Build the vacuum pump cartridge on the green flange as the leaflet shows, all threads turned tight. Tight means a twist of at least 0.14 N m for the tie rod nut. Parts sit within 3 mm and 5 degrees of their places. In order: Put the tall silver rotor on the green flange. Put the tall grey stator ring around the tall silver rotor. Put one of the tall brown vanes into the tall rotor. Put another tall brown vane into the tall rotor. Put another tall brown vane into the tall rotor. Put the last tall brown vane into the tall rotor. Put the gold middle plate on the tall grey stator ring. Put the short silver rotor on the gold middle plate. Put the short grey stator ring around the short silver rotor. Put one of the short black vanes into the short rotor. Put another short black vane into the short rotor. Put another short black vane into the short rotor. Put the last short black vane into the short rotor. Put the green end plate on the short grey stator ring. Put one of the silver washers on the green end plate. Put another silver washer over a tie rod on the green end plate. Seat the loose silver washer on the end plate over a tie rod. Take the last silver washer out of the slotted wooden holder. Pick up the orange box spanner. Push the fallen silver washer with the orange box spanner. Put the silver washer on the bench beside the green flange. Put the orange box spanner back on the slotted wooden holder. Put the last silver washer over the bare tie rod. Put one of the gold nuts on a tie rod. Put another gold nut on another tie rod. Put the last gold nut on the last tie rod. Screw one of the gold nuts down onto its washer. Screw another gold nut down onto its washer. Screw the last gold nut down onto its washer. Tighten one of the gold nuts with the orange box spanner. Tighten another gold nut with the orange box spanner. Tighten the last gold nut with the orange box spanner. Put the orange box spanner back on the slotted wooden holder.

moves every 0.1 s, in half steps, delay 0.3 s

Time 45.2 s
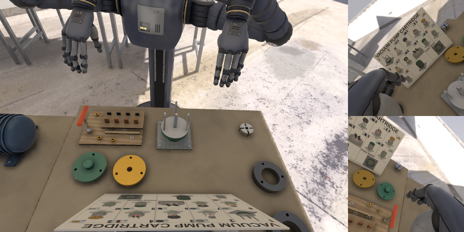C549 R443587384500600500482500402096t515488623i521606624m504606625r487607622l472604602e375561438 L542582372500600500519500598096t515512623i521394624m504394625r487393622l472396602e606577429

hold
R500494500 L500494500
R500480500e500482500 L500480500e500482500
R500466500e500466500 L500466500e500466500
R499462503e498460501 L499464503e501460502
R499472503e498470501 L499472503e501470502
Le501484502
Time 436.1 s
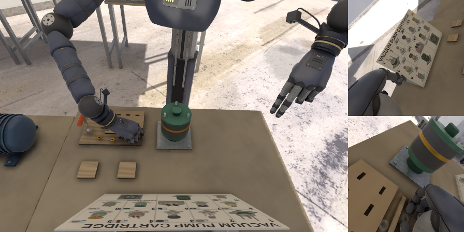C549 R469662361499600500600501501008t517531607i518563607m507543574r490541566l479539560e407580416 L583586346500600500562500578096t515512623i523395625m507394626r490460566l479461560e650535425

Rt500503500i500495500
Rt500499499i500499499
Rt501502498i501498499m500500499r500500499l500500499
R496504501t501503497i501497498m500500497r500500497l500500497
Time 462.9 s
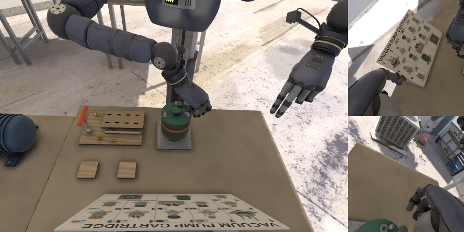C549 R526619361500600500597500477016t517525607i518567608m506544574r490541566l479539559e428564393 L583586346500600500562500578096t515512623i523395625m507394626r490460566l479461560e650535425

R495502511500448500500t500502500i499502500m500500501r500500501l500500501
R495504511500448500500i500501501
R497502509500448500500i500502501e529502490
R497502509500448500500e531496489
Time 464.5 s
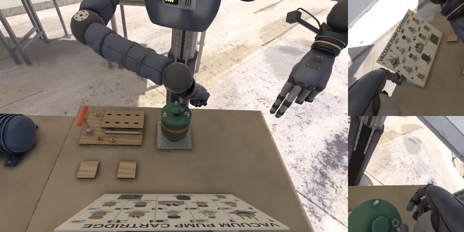C549 R523620367501600500565499576014t517527606i518568608m506543574r490540566l478539560e445565389 L583586346500600500562500578096t515512623i523395625m507394626r490460566l479461560e650535425

R495528496
R496528498
R498522501501498502500
R498520501
R500520500e503502501
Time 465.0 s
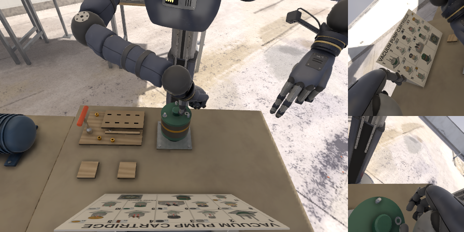C549 R523625367500600500565500576014t517527606i518568608m506543574r490540566l478539560e445567389 L583586346500600500562500578096t515512623i523395625m507394626r490460566l479461560e650535425

R500516500
R500510500
R500506500
hold
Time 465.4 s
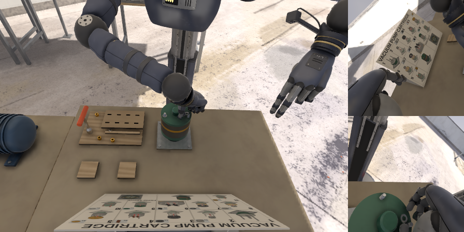C549 R523629367499600500565500576014t517527606i518568608m506543574r490540566l478539560e447568390 L583586346500600500562500578096t515512623i523395625m507394626r490460566l479461560e650535425

hold
hold
Ri499500501
hold
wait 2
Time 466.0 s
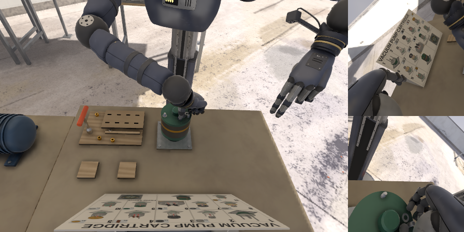C549 R523629367499600500565500576014t517527606i517567607m506543574r490540566l478539560e447569390 L583586346500600500562500578096t515512623i523395625m507394626r490460566l479461560e650535425

Rt500505500i500496500
hold
Ri501495500
Ri500496501
Ri500496501
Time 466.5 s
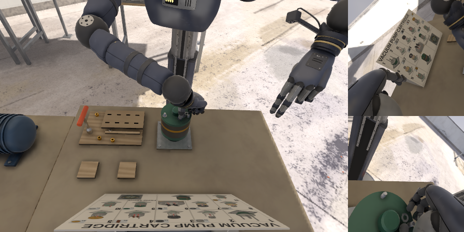C549 R523629367499600500565500576009t517530606i518564607m506543574r490540566l478539560e447569390 L583586346500600500562500578096t515512623i523395625m507394626r490460566l479461560e650535425

Rt500502500i500496501
Rt501503500i501495500
Rt501503500i501495500
Rt500499500i500499500
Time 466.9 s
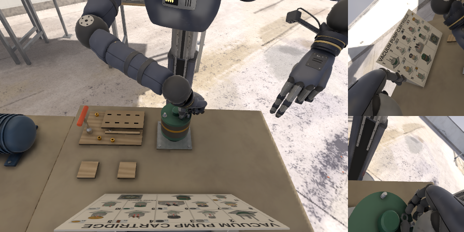C549 R523629367499600500565500576004t517532606i518560608m506543574r490540566l478539560e447569390 L583586346500600500562500578096t515512623i523395625m507394626r490460566l479461560e650535425

Rt500502498i500498498m500500499r500500499l501500498
Rt500503497i500497498m500500497r500500497l501500497
Rt501505498
R498500501t500504498m500500497r500500497l500500497
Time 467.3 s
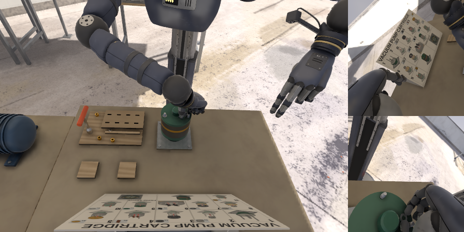C549 R523629367499600500565500576003t517532607i518558607m506543574r490540566l479539560e447569390 L583586346500600500562500578096t515512623i523395625m507394626r490460566l479461560e650535425

R498496501i501496499m500500497r500500497
R500492500m500500497l500500498
R500486500t500503499m500500497r500500497l501501498
R500484500t500501499i500497498m500500497r500501498l500501498
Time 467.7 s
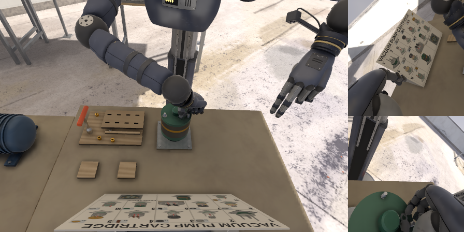C549 R523629367499600500565500576003t517533606i518559608m506544569r490540561l479539556e447569390 L583586345500600500562500578096t515512623i523395625m507394626r490460566l479461560e650535425

R500482500m500500499l500501499
R502482499r499501501
R505484494m500500501l500500501
R508488490
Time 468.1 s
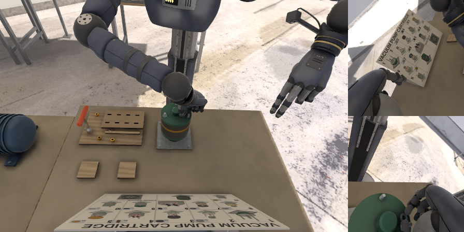C549 R523626367499600500565500576003t517533606i518559608m506544566r491541559l479540554e446567389 L583586346500600500562500578096t515512623i523395625m507394626r490460566l479461560e650535425

R509492489
R508496490
R503496493
R498498497499500498500
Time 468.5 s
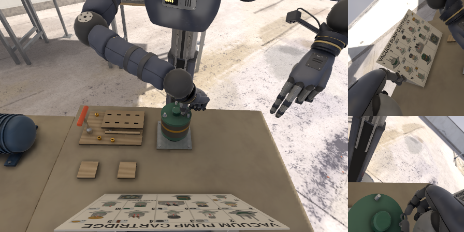C549 R524623365499600500565500576003t517533606i518559608m506544567r490541560l478540554e448566388 L583586345500600500562500578096t515512623i523395625m507394626r490460566l479461560e650535425

hold
hold
hold
hold
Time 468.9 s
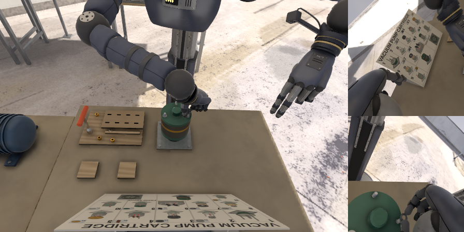C549 R524623364500600500565500576003t517533606i518559608m506544567r490541560l478540555e449566388 L583586346500600500562500578096t515512623i523395625m507394626r490460566l479461560e650535425

R501502497
R502506496
R501508497
R500506500
hold
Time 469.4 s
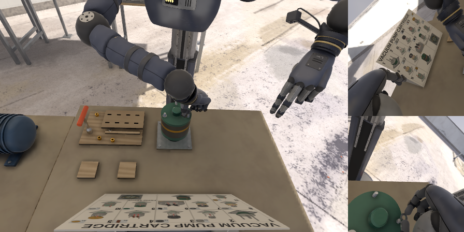C549 R524623363500600500565500576003t517533606i518559608m506544567r490541560l478540555e449566388 L583586346500600500562500578096t515512623i523395625m507394626r490460566l479461560e650535425

hold
hold
R497502499
R497504499
R497506499
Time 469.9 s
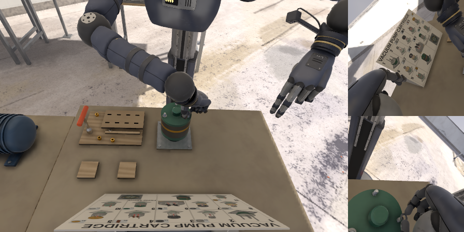C549 R525624363500600500565500576003t517533606i518559608m506544567r490541560l478540555e450566388 L583586346500600500562500578096t515512623i523395625m507394626r490460566l479461560e650535425

R500506500
R500504500
R500504500
R498506501
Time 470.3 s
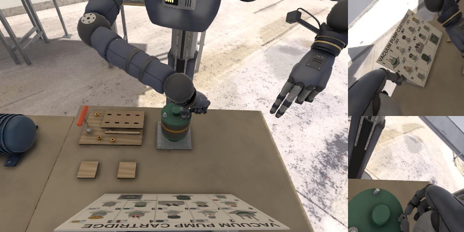C549 R524625363500600500565500576003t517533606i518559608m506544567r490541560l478540555e450567389 L583586345500600500562500578096t515512623i523395625m507394626r490460566l479461560e650535425

R498508501
R500510500t500502499i500498500m500500501
R500512500t500501500
R500510500
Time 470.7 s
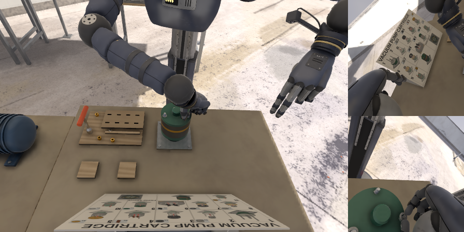C549 R524626363500600500565500576001t517534606i519557606m506544567r490541560l478540555e450568389 L583586346500600500562500578096t515512623i523395625m507394626r490460566l479461560e650535425

R500506500t500501500i500498500
Rt500502500
Ri500497499m500501499
Rt500502499r500500499l501500499
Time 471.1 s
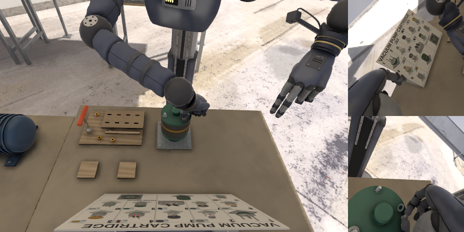C549 R525628363500600500565500576000t517535606i519556607m506543568r490541560l478540555e450569389 L583586346500600500562500578096t515512623i523395625m507394626r490460566l479461560e650535425

hold
Rl500500499
R497498499t500501500i500499500l500500501
R497494499t500499500i500501500r500500501
R500490500t500497501i500502500
R500486500t500495501i500503499
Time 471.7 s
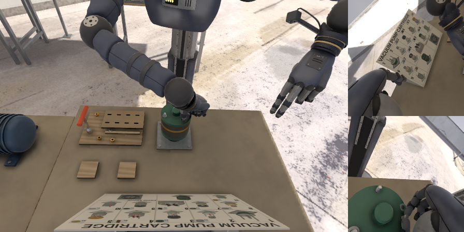C549 R524628363500600500565500576000t517536605i519556607m506544567r490541559l478540554e450569389 L583586346500600500562500578096t515512623i523395625m507394626r490460566l479461560e650535425

R500484500t500494502i499504500
R498482501t500493500i499509500m500499503r500500502l500500502e495486496
R500482510500510500500m500499505e482488498
R500486517500520500500m500500505r500500502
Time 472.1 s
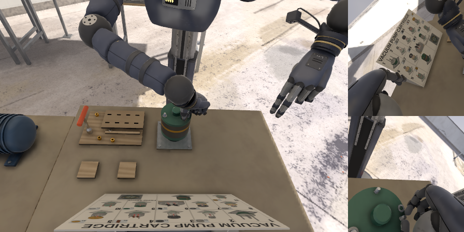C549 R524626363500600500565500576005t517532607i518559607m506544567r490541560l478540555e450567389 L583586345500600500562500578096t515512623i523395625m507394626r490460566l479461560e650535425

R499494520502524499500m500500504r500500502l500500502
R498498518502524499500r500500502
R499500513500514500500r500500502
R501500504500504500500m500500501r500500502
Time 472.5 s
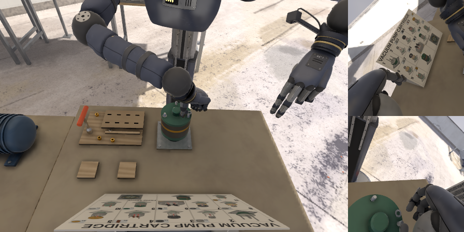C549 R524623366500600500573500568013t517527606i518567607m506544573r490541563l478540557e444566389 L583586346500600500562500578096t515512623i523395625m507394626r490460566l479461560e650535425

Ri500501500
Rr500499501l501499501
hold
hold
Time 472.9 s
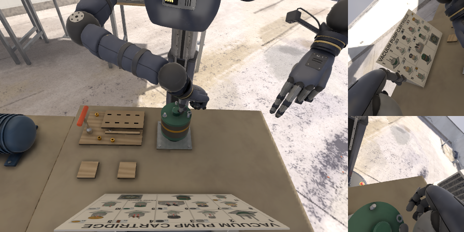C549 R524623368500600500578500563013t517527606i518567607m506543574r490541565l478540558e441567390 L583586346500600500562500578096t515512623i523395625m507394626r490460566l479461560e650535425

R498510501502500499500
R499518503
R499522503502500496500
R500520500502500496500
R497516499
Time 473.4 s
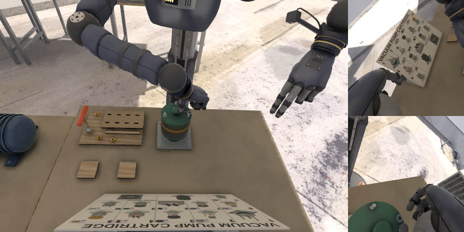C549 R524624368501600501578499563014t517527606i518568607m506543574r490540566l479539559e442568391 L583586346500600500562500578096t515512623i523395625m507394626r490460566l479461560e650535425

R500512500
R500510500
R500508500
R497504499
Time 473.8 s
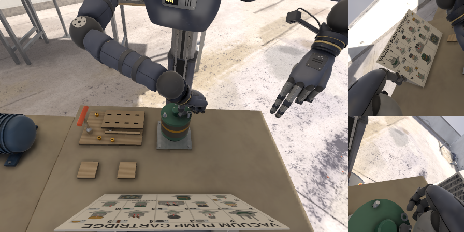C549 R524629368502600502578497563014t517527606i518568607m506543574r490540566l479539559e442571392 L583586345500600500562500578096t515512623i523395625m507394626r490460566l479461560e650535425

R496502498
R493502497t500499501
R493502497
R495502496
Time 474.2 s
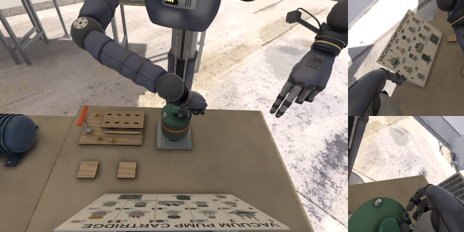C549 R524629368502600502578497563013t517527606i518568607m506543574r490540566l479539559e442571392 L583586346500600500562500578096t515512623i523395625m507394626r490460566l479461560e650535425

R495502496i500499500
R495504496498500504500i500498500
R496504498496500505500t500498501
Rt500498502i500497500
